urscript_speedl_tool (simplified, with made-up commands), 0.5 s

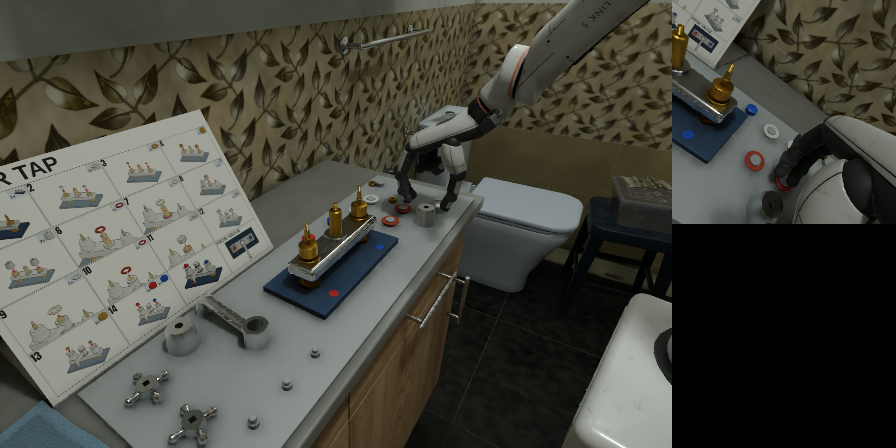R 187 384 742, -1 100 1, -83 -1 56, 58, tips 21 27 177, 33 106 178, 9 106 178, -14 57 94, -30 56 84. Base. Camera 453, -1 52 86, 100 2 0

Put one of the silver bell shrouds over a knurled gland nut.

speedl(in_tool([0.001, 0.000, 0.043, 0.00, 0.00, 0.00]), a=5)
rq_move(183)
set_thumb([0.000, 0.013, 0.000])
set_index([0.000, -0.020, 0.000])
set_middle([0.000, -0.017, 0.000])
set_ring([0.000, 0.000, 0.000])
set_little([0.000, 0.000, 0.000])
set_base([0.000, 0.000, 0.000])
